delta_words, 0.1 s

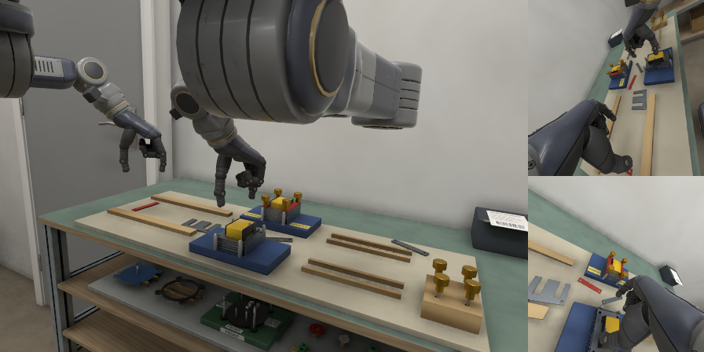R -46 208 684, -1 100 0, 70 1 71, 45, tips 15 5 124, 15 88 125, 7 43 74, -10 40 66, -22 40 59. L -283 184 821, 0 100 0, -98 0 -21, 46, tips 15 -5 125, 15 -88 125, 6 -44 74, -10 -40 66, -22 -39 60. Base. Camera 329, 1 23 97, 100 -4 0

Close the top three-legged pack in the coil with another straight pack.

R right 34 down 5 away 15 cw 19 close 1t500500500i500500500m500500500r500500500l500500499 L right 0 close 1t500500500i500500500m500500500r500500500l500500500 B500500500
